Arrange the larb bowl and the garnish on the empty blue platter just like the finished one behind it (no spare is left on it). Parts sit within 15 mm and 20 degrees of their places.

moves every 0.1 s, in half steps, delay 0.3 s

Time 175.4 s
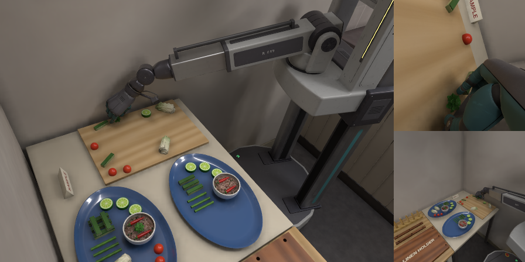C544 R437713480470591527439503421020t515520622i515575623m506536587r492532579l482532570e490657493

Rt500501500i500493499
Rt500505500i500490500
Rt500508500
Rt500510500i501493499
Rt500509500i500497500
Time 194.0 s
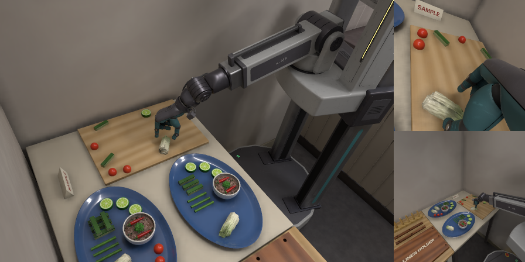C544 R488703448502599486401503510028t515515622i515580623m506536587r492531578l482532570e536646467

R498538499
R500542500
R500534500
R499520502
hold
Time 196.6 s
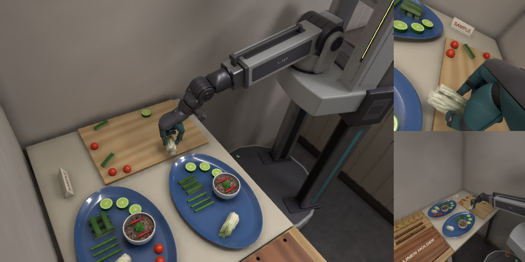C544 R496700435507599489405504469009t515526622i515568623m507533579r492529570l483530561e538643464

R536500431498434499500
R535500433497432497500m500500497r500500497l500501499
R535500434499432497500
R533500434498434499500m500500497r499500497l500501499
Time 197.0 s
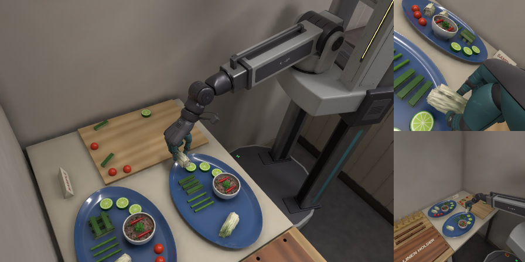C544 R504700419511599494431504428009t515526622i515568623m507532574r492528567l484530558e536643458

R535502434498436499500
R537502433499434497500
R535500433499434497500
R536500431499434497500
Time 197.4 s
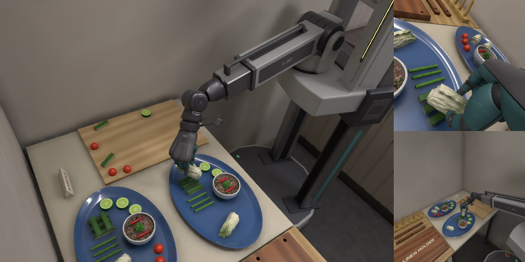C544 R512700405513599500473504404009t515526622i515568623m507532571r492528564l483531556e529644447

R540502428499434497500
R540506426499434497500
R542516422501436498500
R541532424501438498500
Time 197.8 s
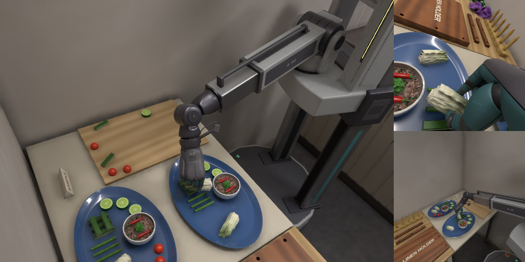C544 R519700392512599506516504401009t515526622i515568623m507532571r492528564l483531556e525644434

R532550446501448498500
R516558472498464499500
R505538489498480499500
R501514498
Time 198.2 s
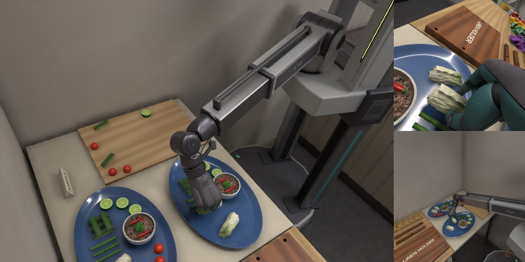C544 R528705376509599511559504419009t515526622i515568623m507532571r492528564l483531556e522648410

hold
hold
hold
hold
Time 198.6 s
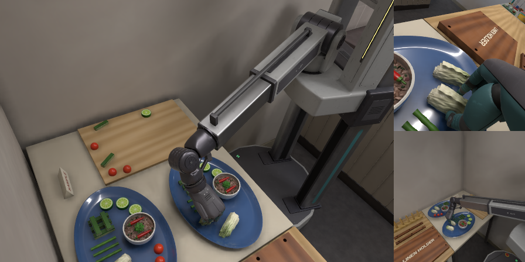C544 R530712374508599512569503428009t515526622i515568623m507532571r492528564l483531556e521655403

R498504499t500505499i500496500
R496508498t499500500i500499500r500500499
Rt500499500i500501500r500500499
R497502501r499500500
R499502502t501499500i500502500r499500500
R499500502i500502500r500500499
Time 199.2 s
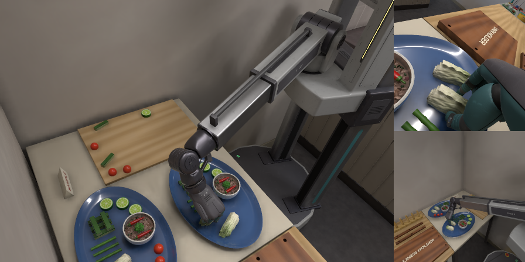C544 R529713373508599512569503428010t515525622i515568623m507532571r492528564l483531556e521656402

R499496502t500495500i500506500m500500501r500500501l500500501
R499488502t500493500i500508500m500500506r500501506l500500502
R497462501m499502510l500500507
R492438503500502500500t500497500r500502509l500501510
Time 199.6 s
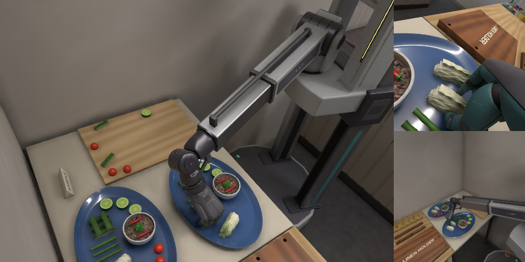C544 R529713373508599512569503428013t515523622i515570623m507532571r492528565l483531556e521656403

R464440517499506502500r500502507l499501507
R434456533496510505500m500501503l499501505
R415476542493514506500m500501503r500501503l500501505
R409490544493516506500m500501503
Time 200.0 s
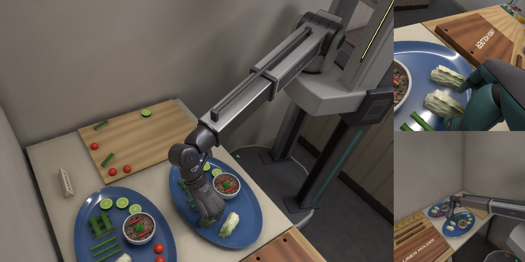C544 R528704374507599512568504427023t515517622i515578623m506533580r492530574l483531564e519647404

R407498545494518508500m500501503
R407500545493520510500m500501503
R407500545493522510500m500501503l500500501
R407500545495522511500m500501502
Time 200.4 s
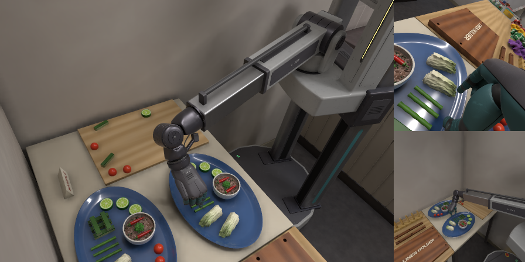C544 R510699382504600507560503420024t515517622i515578623m506534583r492531578l482532570e506644416

R407500545494522513500m500501501
R407500545494520513500
R409500544495520511500
R409500544497522512500
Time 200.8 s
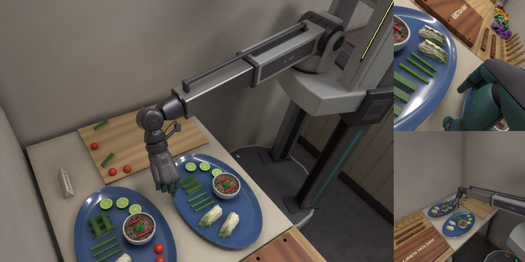C544 R492699390498600503548503412025t515517622i515578623m506536586r492531578l482532570e497644426

R409498544496520514500
R407500545497520512500
R408504543497518512500
R413512541498516510500
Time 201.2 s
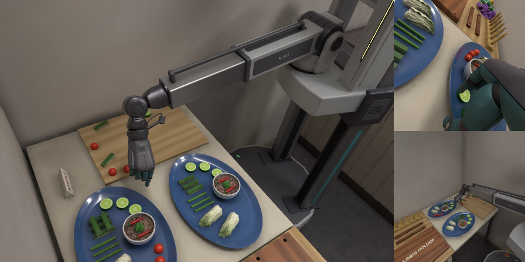C544 R470700401489599500531503405025t515517622i515578623m506536587r492531578l482532570e484644439

R426526536499514508500
R445538526499512508500
R472528514
hold
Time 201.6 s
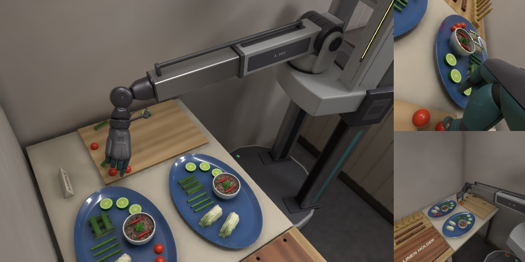C544 R450701410482598500518503402025t515517622i515578623m506536587r492531578l482532570e472647447

R499500502
hold
hold
hold
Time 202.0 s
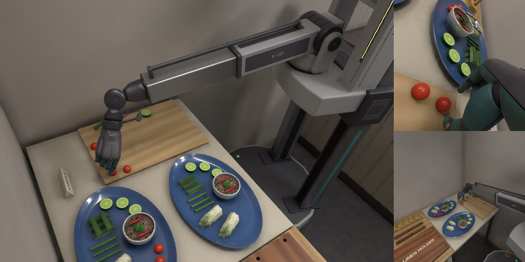C544 R445706412479598500514503401025t515517622i515578623m506536587r492531578l482532570e471650448

hold
R502498501
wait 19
R498516504i500506500
R498530504t500504500i500503500
R497532501i500498500
